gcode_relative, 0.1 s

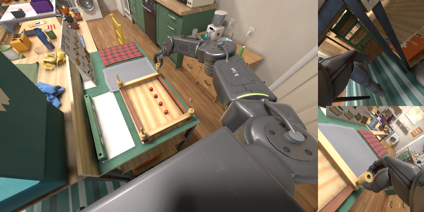R 708 -343 956, 3 1 -100, 97 25 3, 22, tips 13 20 104, 21 56 105, 5 54 105, -9 36 47, -18 35 42. L 141 320 720, 0 0 -100, -100 0 0, 81, tips 13 10 103, 18 -89 104, 3 -90 105, -11 -90 102, -24 -88 86. Base. Camera 115 -33 1435, 50 -26 -83, -47 -88 0

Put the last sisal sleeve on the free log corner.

T1 G91 G1 X0.0 Y0.1 Z-2.5 A0.0 B0.0 C0.0 S6.9
